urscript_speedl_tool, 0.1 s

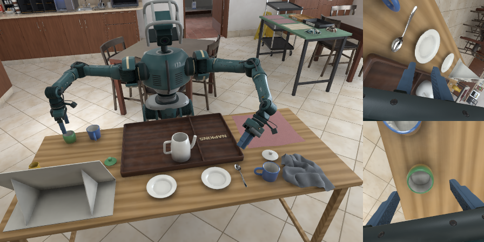R -671 754 1104, 1 100 -2, 25 -2 -97, 94. L 250 728 868, -58 71 -40, -58 -71 -40, 30. Base. Camera 863, -2 56 83, 100 4 0

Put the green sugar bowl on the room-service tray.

speedl(in_tool([-0.006, -0.003, 0.011, 0.00, 0.00, 0.00]), a=5) # right
rq_move(35) # right
speedl(in_tool([0.000, 0.000, 0.000, 0.00, 0.00, 0.00]), a=5) # left
rq_move(185) # left
set_base([0.000, 0.000, 0.00])
